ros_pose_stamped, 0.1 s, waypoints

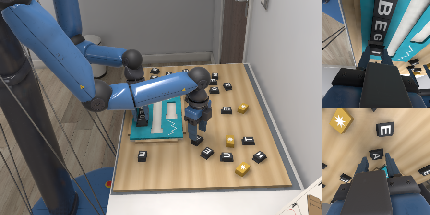R 525 -103 839, 0 0 -100, -63 -78 0, 49. L 318 -8 843, 7 -29 -95, 100 0 8, 33. Base. Camera 443 -947 1590, -4 80 -60, 100 1 -6
right_pose: {position: {x: 0.5249, y: -0.1026, z: 0.8394}, orientation: {x: -0.942, y: 0.334, z: 0.001, w: 0.000}}
right_gripper: {position: 0.0490}
left_pose: {position: {x: 0.3180, y: -0.0081, z: 0.8429}, orientation: {x: 0.704, y: 0.693, z: -0.078, w: 0.133}}
left_gripper: {position: 0.0331}
base: {forward: 0.0000, left: 0.0000, turn_left: 0.000}

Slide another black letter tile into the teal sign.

right_pose: {position: {x: 0.5237, y: -0.1029, z: 0.8186}, orientation: {x: -0.942, y: 0.336, z: -0.002, w: 0.000}}
left_pose: {position: {x: 0.3123, y: -0.0069, z: 0.8339}, orientation: {x: 0.704, y: 0.694, z: -0.081, w: 0.127}}
left_gripper: {position: 0.0260}
base: {forward: -0.0002, left: -0.0001, turn_left: 0.001}
